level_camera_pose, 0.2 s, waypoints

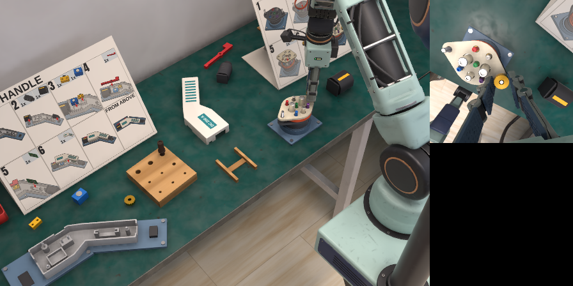R 221 1010 1039, 0 100 0, 9 0 100, 28. Base. Camera 1116, -3 76 65, 100 4 0
R555752510500600500509500600028 B500500500

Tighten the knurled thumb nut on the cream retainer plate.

R555752510500600500439500579030
